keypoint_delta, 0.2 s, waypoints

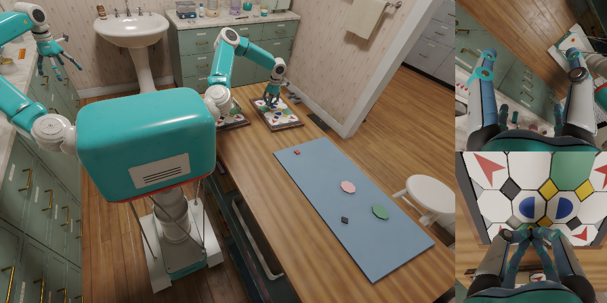R 283 705 1040, -1 100 -1, -42 -1 -91, 9, tips 0 -11 123, 12 0 123, 0 11 123, -12 0 122. L -694 494 892, 0 100 0, 91 0 41, 126, tips 0 73 123, 73 0 123, 0 -73 123, -73 0 123. Base. Camera 768, 4 74 68, 100 -6 0

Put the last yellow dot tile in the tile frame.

R496510527497501492504501508t500516490i475500483m500475483r523500485 L500500500 B500500500
